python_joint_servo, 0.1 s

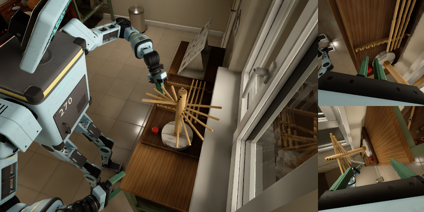R joints 4 41 5 115 -83 60 31, 404 -249 958, 42 83 -37, -17 -33 -93, 110. L joints 58 75 -60 119 74 -53 111, 438 308 950, 38 -35 -85, 83 -28 48, 17. Torso joints 495. Base. Camera 642 -460 1815, -17 60 -78, 96 27 -1
right.servo_j([0.077, 0.715, 0.080, 2.016, -1.448, 1.044, 0.546])
right.gripper.move(0.110)
left.servo_j([1.019, 1.301, -1.042, 2.085, 1.288, -0.921, 1.939])
left.gripper.move(0.017)
torso.move(0.495)
base.move(0.000, 0.000, 0.000)

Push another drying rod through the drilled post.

right.servo_j([0.076, 0.713, 0.077, 2.009, -1.448, 1.045, 0.542])
left.servo_j([0.973, 1.213, -1.089, 1.945, 1.179, -0.688, 1.960])
torso.move(0.496)
